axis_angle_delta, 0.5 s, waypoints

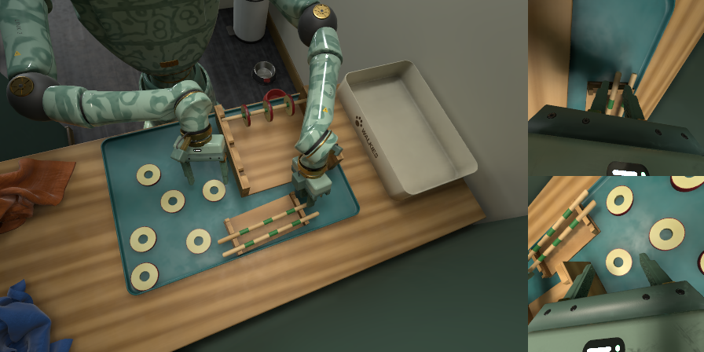R 613 10 877, 54 -3 -84, -34 -92 -18, 80. L 741 249 859, 38 3 -93, 92 6 38, 26. Base. Camera 843 -2 1527, -28 22 -93, 34 93 12

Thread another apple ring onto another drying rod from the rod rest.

right position: 1.3 0.7 -3.7; rotation: -0.39 -0.42 0.82 31.0
left position: 0.0 0.0 0.0
base: 0.0 0.0 0.0
